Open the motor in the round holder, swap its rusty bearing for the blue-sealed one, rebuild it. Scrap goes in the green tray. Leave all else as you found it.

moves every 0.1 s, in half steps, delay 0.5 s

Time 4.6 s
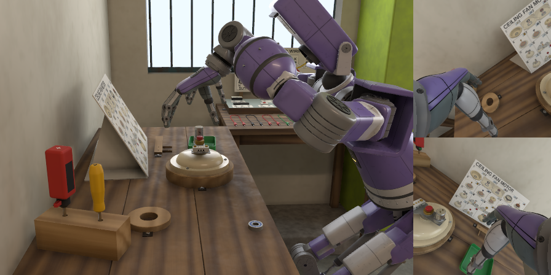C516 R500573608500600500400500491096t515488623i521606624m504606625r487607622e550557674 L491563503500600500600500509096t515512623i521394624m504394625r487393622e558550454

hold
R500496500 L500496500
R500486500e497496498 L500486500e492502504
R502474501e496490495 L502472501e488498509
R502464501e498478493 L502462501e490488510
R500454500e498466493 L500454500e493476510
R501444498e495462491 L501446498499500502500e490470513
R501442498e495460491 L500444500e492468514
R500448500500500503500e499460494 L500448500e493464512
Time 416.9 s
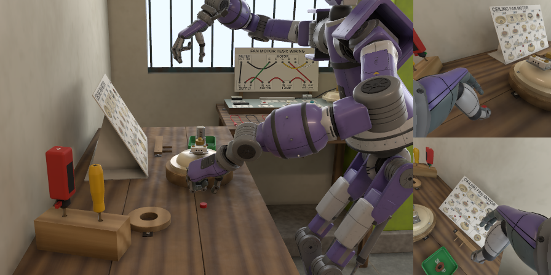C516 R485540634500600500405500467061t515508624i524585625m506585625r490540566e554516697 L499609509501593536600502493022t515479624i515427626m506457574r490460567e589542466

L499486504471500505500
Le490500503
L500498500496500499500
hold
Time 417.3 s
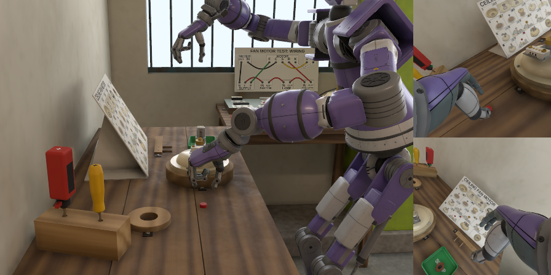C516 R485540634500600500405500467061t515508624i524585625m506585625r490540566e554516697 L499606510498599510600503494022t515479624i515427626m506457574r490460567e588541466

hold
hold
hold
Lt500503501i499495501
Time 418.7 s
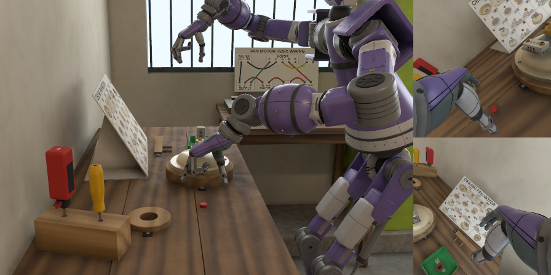C516 R485540634500600500405500467061t515508624i524585625m506585625r490540566e554516697 L499604510497600500600503493070t515511623i515397625m506457575r490460567e586541467

L500502500t500492502i500503501
Lt500486502i500508501
L498502499t501485500i500512501
L498502499t500488496i500511498
L498502499t500490490i500509492
L500502497t501488484i500510485
Lt501491486i501511484
L500502497t501490491i501510489
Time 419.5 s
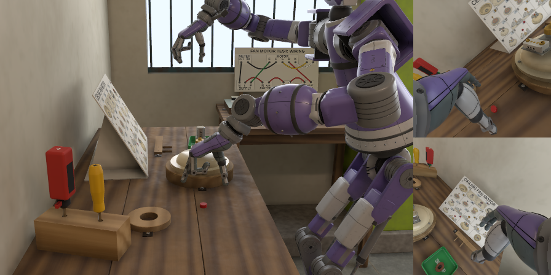C516 R485540634500600500405500467061t515508624i524585625m506585625r490540566e554516697 L499604510497600500600503493054t515500625i515405626m506457575r490460567e586541467

Lt500491497i501510496
L498502499t500497499i500502499m500500499r500500499
L498502499i500501500m500500499
Lt500499500i500502500m499500500
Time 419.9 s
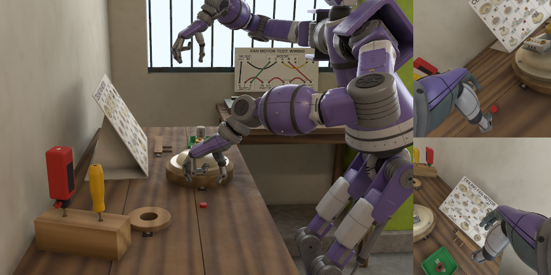C516 R485541634500600500405500467061t515508624i524585625m506585625r490540566e554516697 L498605509497600500600503493035t516487613i515418615m506457575r490460567e586541467

L501502498m500500501
L500504497t500497500
Lt500499499i500503499m501500500
Lt500499500i500501500
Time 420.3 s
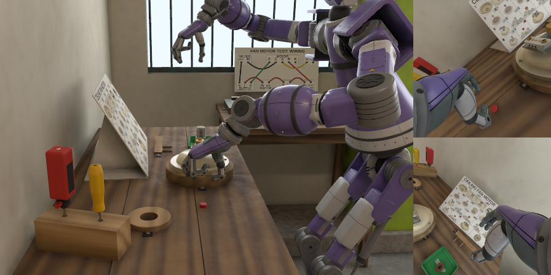C516 R485540634500600500405500467061t515508624i524585625m506585625r490540566e554516697 L498605509497600500600503493022t516479607i517427608m506457574r490460566e586541467

L498502499t500499499i500502499m500500499
Lt501499500i500499500
Lm499500500
hold
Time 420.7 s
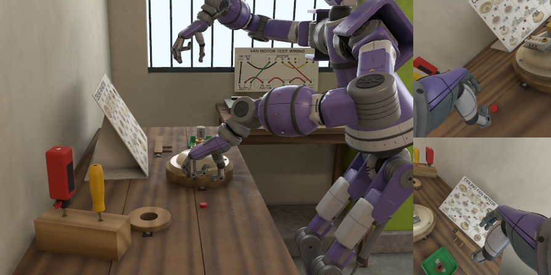C516 R485540634500600500405500467061t515508624i524585625m506585625r490540566e554516697 L498606508497600500600503493019t516477607i517430608m506457575r490460566e586541467

hold
hold
hold
L501526498
L501554498
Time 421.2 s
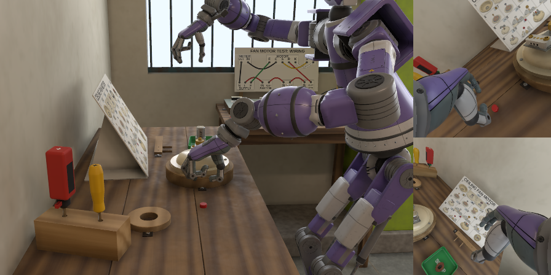C516 R485540634500600500405500467061t515508624i524585625m506585625r490540566e554516697 L498606508497600500600503493018t517476606i517430607m506457574r490460566e586542467

L502570501
L500566500
L500550500
L500534500
L500524500e496506505
L500518500
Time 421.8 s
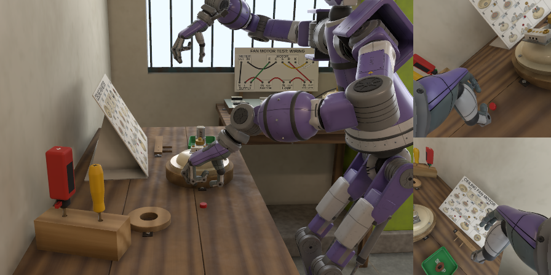C516 R485541634500600500405500467061t515508624i524585625m506585625r490540566e554516697 L498615508497600501600503493018t517476606i517430607m506457574r490460566e585546468

L498510499
hold
hold
Lt500495500i500504500
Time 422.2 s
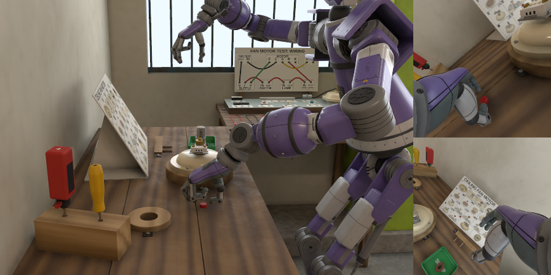C516 R485540634500600500405500467061t515508624i524585625m506585625r490540566e554516697 L498623508497600500600503493018t517476606i517430607m506457574r490460566e585549470

hold
Li500505500
Li500505500
hold
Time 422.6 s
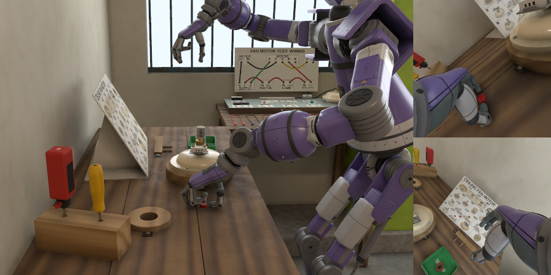C516 R485541634500600500405500467061t515508624i524585625m506585625r490540566e554516697 L498625508497600500600503493018t517476606i517430607m506457574r490460566e584550471

Lt500499500i500505500
Lt500498500i500505500
Lt500497500
Lt500500501i500501500
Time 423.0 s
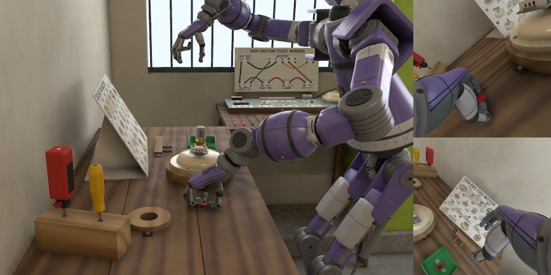C516 R485541634500600500405500467061t515508624i524585625m506585625r490540566e554516697 L498625508497600500600503493011t517471606i517435608m506457574r490460566e584550471

Lt500499499i500502498m500500499
Lt501497498i501504497m501500497r500500497
Lt501495498i501506497
Li501505498m500500497r500500497
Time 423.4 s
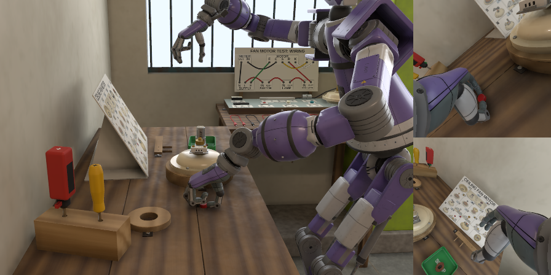C516 R485540634500600500405500467061t515508624i524585625m506585625r490540566e554516697 L498625508497600500600503493007t517470606i518439608m506457574r490460566e584550471

L499498502i501505499m500500497r500500497
L499496502t500499500i500503500m500500497
L500496500m500500497r500500497
L500492500m500500497r500499498
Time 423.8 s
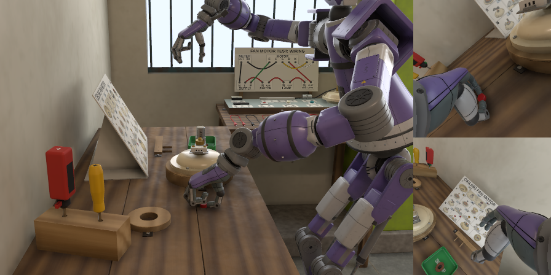C516 R485541634500600500405500467061t515508624i524585625m506585625r490540566e554516697 L498625508497600500600503493006t518468605i518439607m507457571r490460563e584550471

L500488500m500499498
L500482500
L500476500
L500478500
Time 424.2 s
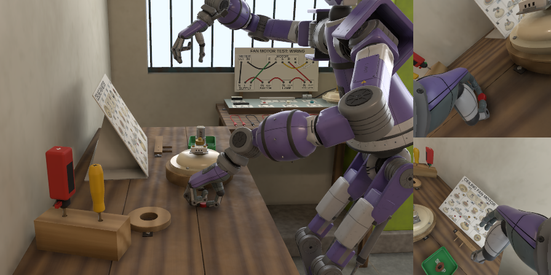C516 R485541634500600500405500467061t515508624i524585625m506585625r490540566e554516697 L498624508497600500600503493006t518468606i518439608m506457568r490460560e584549470

hold
hold
hold
L500466510
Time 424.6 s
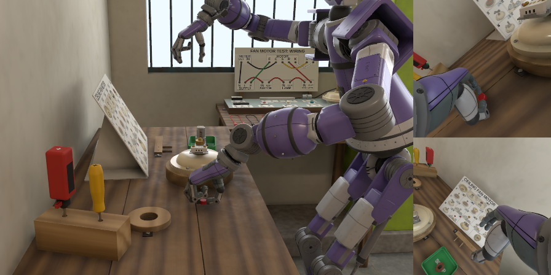C516 R485541634500600500405500467061t515508624i524585625m506585625r490540566e554516697 L498621508497600500600503493006t518468606i518439608m507456566r490459559e585548470

L499430522
L498402529i501504498m500500501
L498398532t500498499i501505498r500499500
L498394536i501505497m500500499r500499499e481468495
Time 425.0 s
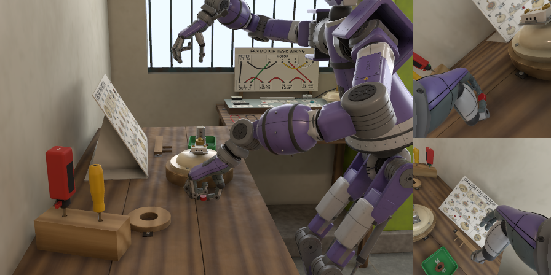C516 R485541634500600500405500467061t515508624i524585625m506585625r490540566e554516697 L498619508497600500600503493006t518468606i518439608m507456566r490459559e585547469

L496400545t500497498i501506497m500500498r500499498e470472502
L496424568t500496498m500500497
L492448592i501506497m500499498r500499498
L493478608m500499498
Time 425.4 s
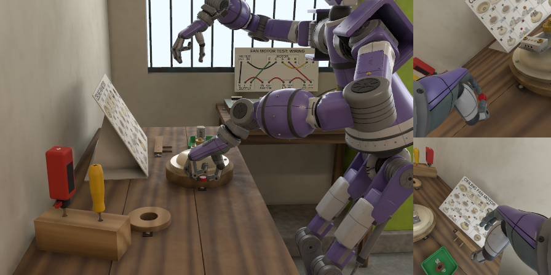C516 R485540634500600500405500467061t515508624i524585625m506585625r490540566e554516697 L498602514496600500600504494006t518468606i518439608m507456567r490459559e584542468

L490492611500498500500
L492502612
L493504614i501505498e427528572
L494506599t500498498
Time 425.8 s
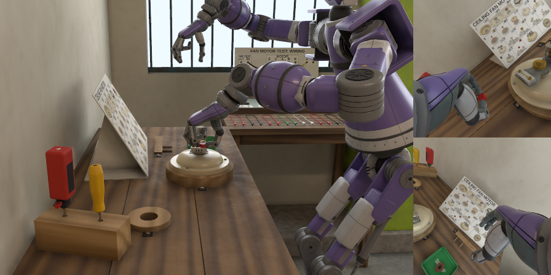C516 R485540634500600500405500467061t515508624i524585625m506585625r490540566e554516697 L497585527497600500600503493006t518468606i518440608m507456564r490457557e576540471

L496508578i501504498
L497506543i501505498
Lt499500500i500503499m500501501r500500501
L500500500m500501502r500501502
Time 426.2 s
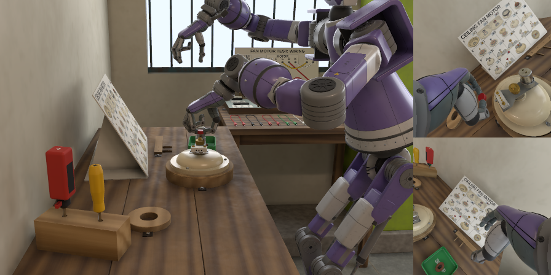C516 R485541634500600500405500467061t515508624i524585625m506585625r490540566e554516697 L495585553497600500600503494006t518468606i518440608m507455563r490457556e560547484

Lm500501503
Lr500501502
hold
hold
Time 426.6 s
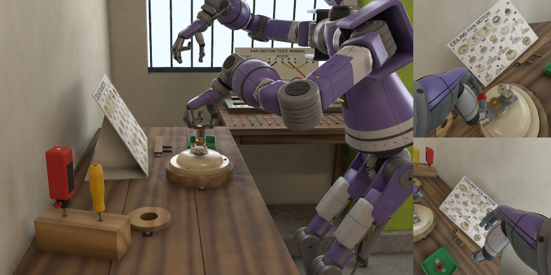C516 R485540634500600500405500467061t515508624i524585625m506585625r490540566e554516697 L494586561497600500600503495006t518468606i518439608m507455563r490457556e554550492

L500518507
L501536516
L501540516
L500528510
L500516503
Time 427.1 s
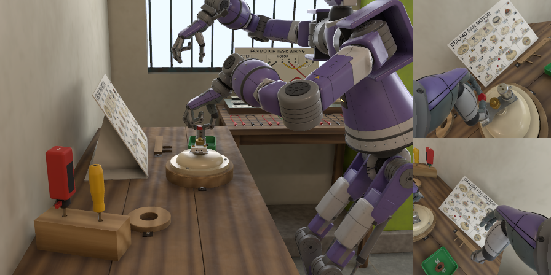C516 R485541634500600500405500467061t515508624i524585625m506585625r490540566e554516697 L494586561497600500600503494006t517469607i518439608m507456566r490458559e554550492

L498510499
L498506499
L501504498
hold
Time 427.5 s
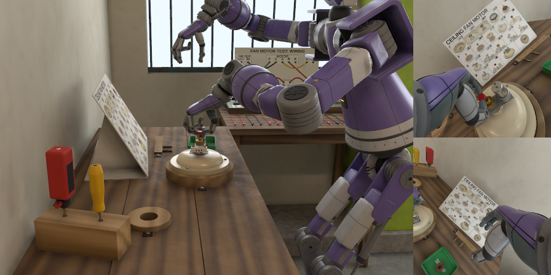C516 R485541634500600500405500467061t515508624i524585625m506585625r490540566e554516697 L494592564497600500600503494006t517469607i518439608m507456566r490458559e554553494

L503502500
L502502501
L500502503
hold
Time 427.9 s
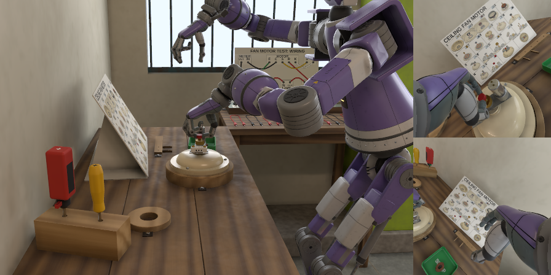C516 R485540634500600500405500467061t515508624i524585625m506585625r490540566e554516697 L494594564497600500600503494006t517469606i518439608m507456566r490458559e555554494

L498500503
L497502500
L498502499
hold
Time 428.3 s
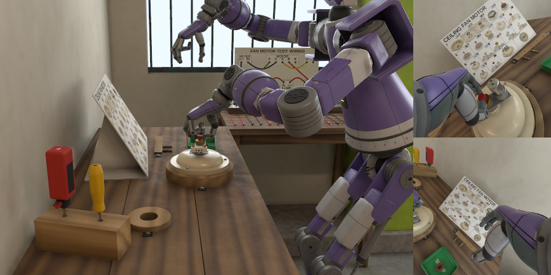C516 R485541634500600500405500467061t515508624i524585625m506585625r490540566e554516697 L495594564497600500600503494006t517469607i518439608m507456566r490458559e555554494

hold
Lt500499499i500502499m500500501
Li500501500
Lt500501500i500499500m500500499
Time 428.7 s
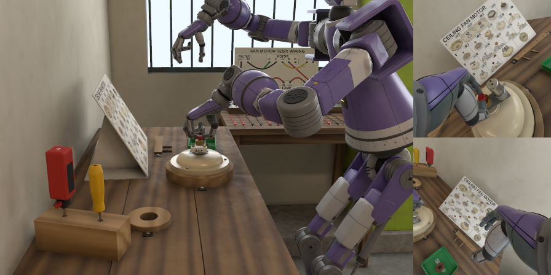C516 R485540634500600500405500467061t515508624i524585625m506585625r490540566e554516697 L494595564497600500600503494006t517469607i518439608m507456566r490458559e555555494

Lt500502500i500499500m500500499
Lt500503500i500498499
Lt500503500i500497499
Lt499506500i499493500m500500502r500500501
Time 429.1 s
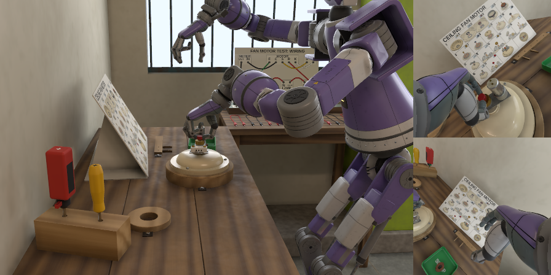C516 R485540634500600500405500467061t515508624i524585625m506585625r490540566e554516697 L494595564497600500600503494006t517469606i518439608m507456567r490458559e555555494

Lt500505500m500501505r500501504
Lt500503500m500500506r500501505
Li500498500m500500506r500501505
L500498500
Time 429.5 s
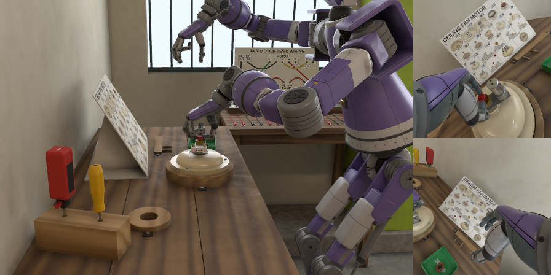C516 R485541634500600500405500467061t515508624i524585625m506585625r490540566e554516697 L494595564497600500600503494010t517471606i518437608m507456566r490458559e555555494

L500486500r500501502
L500472500m500500501e491482498
L500478500
L501492498
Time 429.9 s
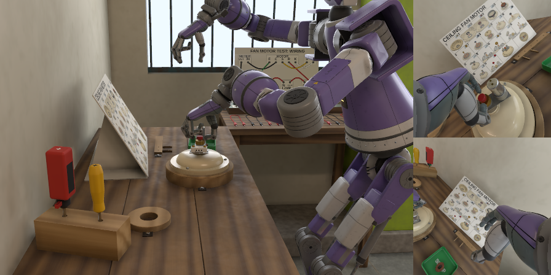C516 R485541634500600500405500467061t515508624i524585625m506585625r490540566e554516697 L494595564497600500600503494018t517476606i517431608m507456572r490459564e555555494

hold
hold
L500502500t500497500i500503500
Lt500495500i500505500
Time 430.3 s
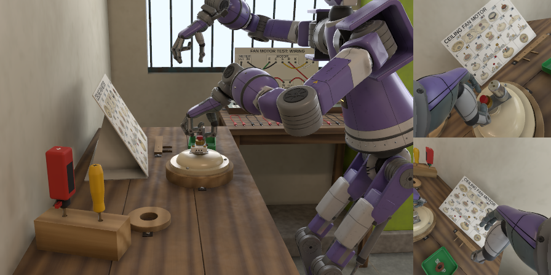C516 R485540634500600500405500467061t515508624i524585625m506585625r490540566e554516697 L494591564496600500600504494018t517476606i517430608m507456574r490460566e554552494

L499502502i500505500
Li501505500
Li501505500
Lt501498500i501505500
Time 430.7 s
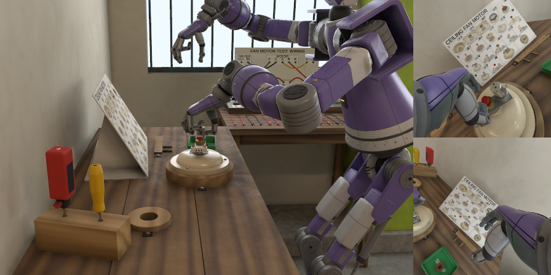C516 R485541634500600500405500467061t515508624i524585625m506585625r490540566e554516697 L494591564497600500600503494016t517475606i517432608m507456574r490460566e554552494

Lt500498500i500505500
L500502500t500497500i500505500
L500506500t500496500
L500510500t500496500
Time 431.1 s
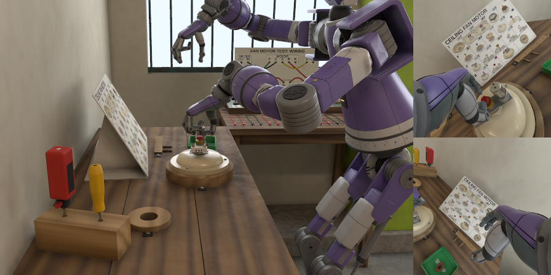C516 R485541634500600500405500467061t515508624i524585625m506585625r490540566e554516697 L494591564497600500600503494009t517471606i518437608m507456574r490460566e554552494

L500512500t500496500
L501514498t500497500
L501518498t500499500
L501522498t501499499i501503499
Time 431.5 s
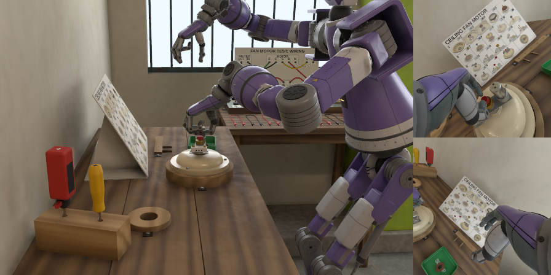C516 R485540634500600500405500467061t515508624i524585625m506585625r490540566e554516697 L494592564497600500600503494003t517468606i518443608m507456574r490460566e554553494

Lt501497498i501505498m500500497r500500497
L501520498t501494498i501507497
Lm500500497r500500497
Lm500500497r500500497
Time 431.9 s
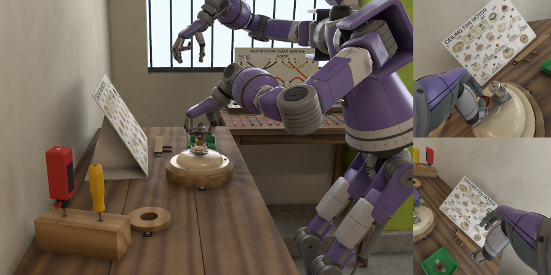C516 R485540634500600500405500467061t515508624i524585625m506585625r490540566e554516697 L494593564496600501600504494000t517464605i519444607m507456574r490460566e555553494

L503516500i500502500m500500497
Lm500500497r500500497
hold
Li500502501m500500497r500499497
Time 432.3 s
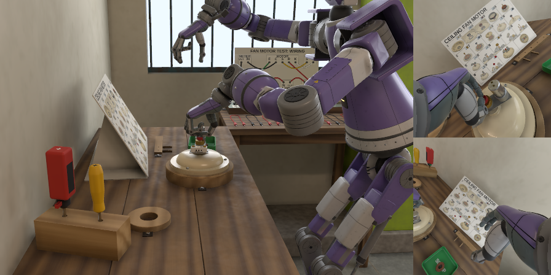C516 R485541634500600500405500467061t515508624i524585625m506585625r490540566e554516697 L494593564496600501600504494000t518461602i520449604m507456571r490460563e555554494

L503510500
L504484498
L504454495498500499500m500499497r500499498
L501432488t500502503i499495503m499500509r500501508
L503436482r500501509
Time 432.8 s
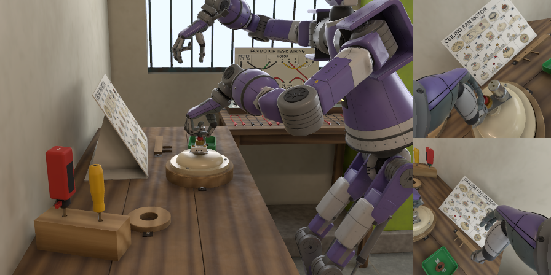C516 R485540634500600500405500467061t515508624i524585625m506585625r490540566e554516697 L494593564496600501600504494000t518460603i520448604m507456567r490460559e555554494

L503460487e497476488
Lm500500502e496486495
L500500500m500500501
hold
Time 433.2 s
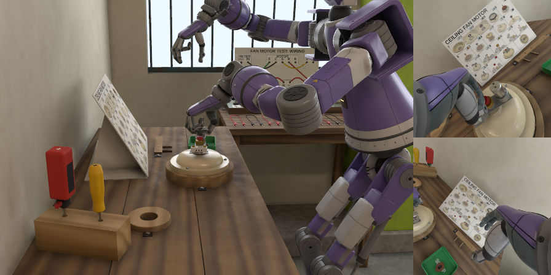C516 R485541634500600500405500467061t515508624i524585625m506585625r490540566e554516697 L494587563497600500600504495000t518461604i520449606m507456564r490459557e553551493

hold
L518488476500502500500t500502500i500497500
L536476450498504499500t500508500i499492499
L552468429500508497500t499513500i498487499
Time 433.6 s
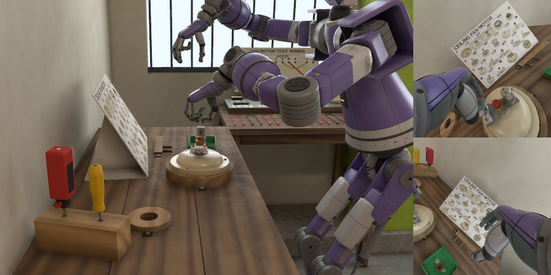C516 R485541634500600500405500467061t515508624i524585625m506585625r490540566e554516697 L495581561497600500600503495000t518463607i519444608m506457574r490460566e553547492

L557466423500508497500t499516501i498484500
L561462418500508497500t498517504i497483504
L561462421500508497500t497517511i498482513
L562462419501510496500t498516515i499486517
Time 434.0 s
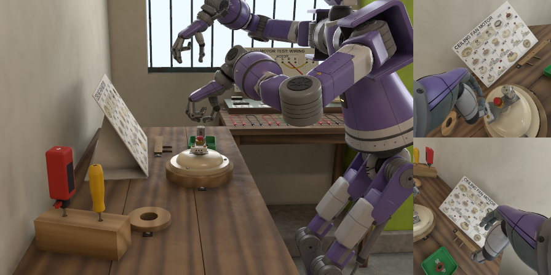C516 R485541634500600500405500467061t515508624i524585625m506585625r490540566e554516697 L498578556497600500600503493001t518465607i519441608m506457574r490460566e557546487

L558462421501510496500t502513513i500492512
L551466431500508497500t501508507i500495505
L540474445500506497500
L523486470t500501501
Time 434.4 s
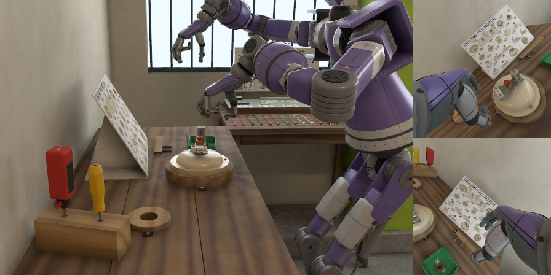C516 R485541634500600500405500467061t515508624i524585625m506585625r490540566e554516697 L512569538498600500599502486036t515487614i515416617m506457574r490460566e572538472

Lt499500500
hold
hold
hold
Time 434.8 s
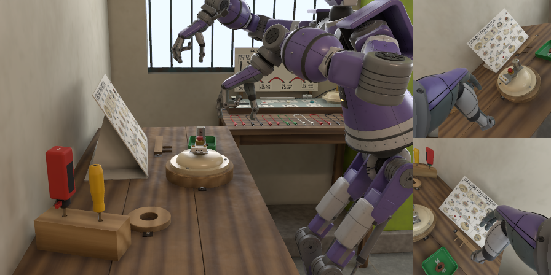C516 R485540634500600500406500467061t515508624i524585625m506585625r490540566e554516697 L522563525499600500598501481050t516498624i515409625m506457574r490460566e592527462

hold
hold
hold
hold
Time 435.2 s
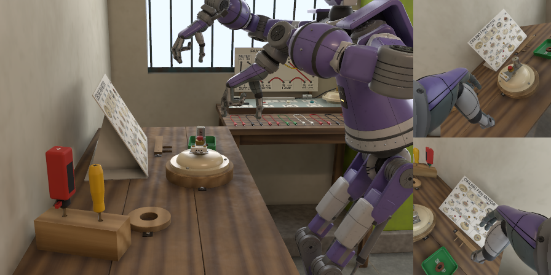C516 R485540634500600500405500467061t515508624i524585625m506585625r490540566e554516697 L523563524500600500598500481051t515498624i515408625m506457574r490460566e594526461

L501500498
hold
hold
hold
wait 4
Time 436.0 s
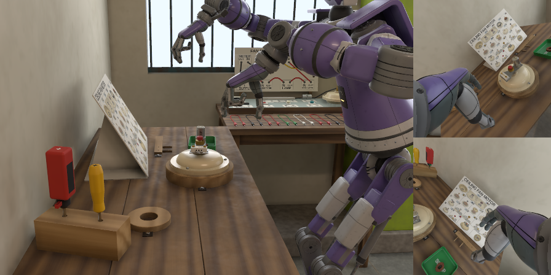C516 R485540634500600500405500467061t515508624i524585625m506585625r490540566e554516697 L523563524500600500598500481051t515498624i515408625m506457574r490460566e594526461

hold
hold
hold
hold
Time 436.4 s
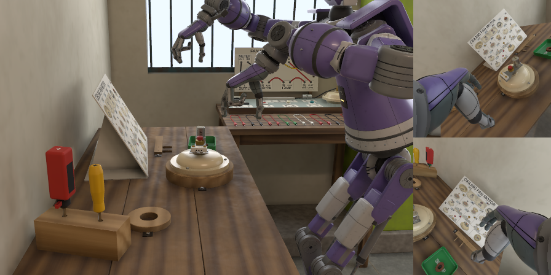C516 R485540634500600500405500467061t515508624i524585625m506585625r490540566e554516697 L523563524500600500598500481051t515498624i515408625m506457574r490460566e594526461

hold
hold
hold
hold
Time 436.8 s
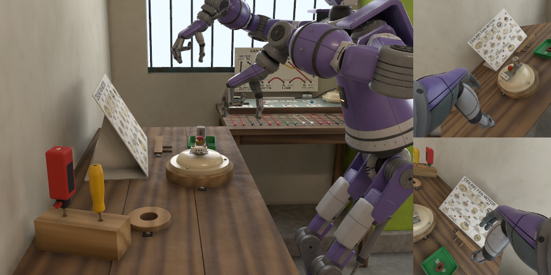C516 R485540634500600500405500467061t515508624i524585625m506585625r490540566e554516697 L523563524500600500598500481051t515498624i515408625m506457574r490460566e594526461

done
